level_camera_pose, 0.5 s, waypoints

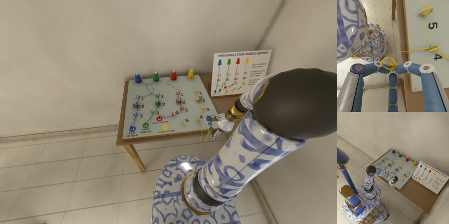R 239 585 324, -27 96 1, 47 12 87, 11, tips 0 -14 133, 12 7 132, -10 6 131. Base. Head -6 51. Camera 1427, 0 78 62, 100 0 0
R560646331473596501547512587011t500500500i500500500m500500500 B500500500 E500500

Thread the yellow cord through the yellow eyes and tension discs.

R549643336486599498527506596008t500501500i499498499 B500500499 E501500
